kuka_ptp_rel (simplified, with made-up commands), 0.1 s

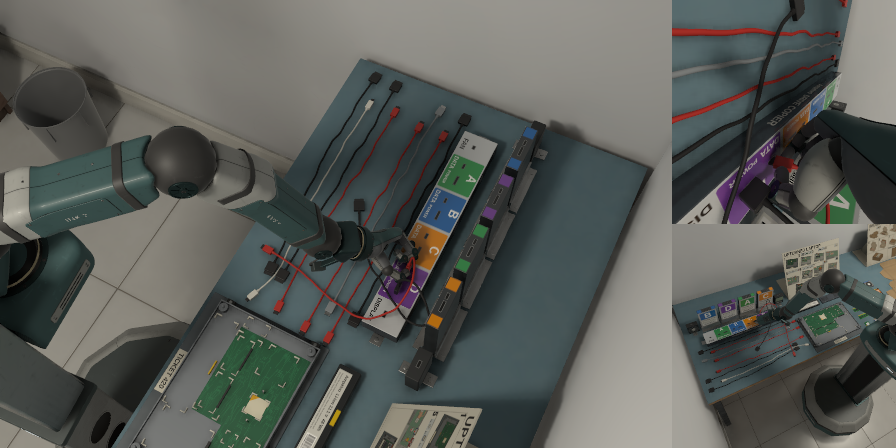R joints 58 71 87 -27 -76, 389 -577 45, -22 -74 -63, 97 -8 -24, 2, tips 16 35 106, 18 59 108, 7 45 63. Torso joints 768. Base. Camera -166 -757 1431, 39 23 -89, 38 -92 -7

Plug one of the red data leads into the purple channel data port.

PTP_REL {A1 0.01, A2 -0.03, A3 -0.01, A4 0.05, A5 0.00}
GRIP(0.0)
SET_middle({middle_x 0.0, middle_y -0.5, middle_z 1.5})
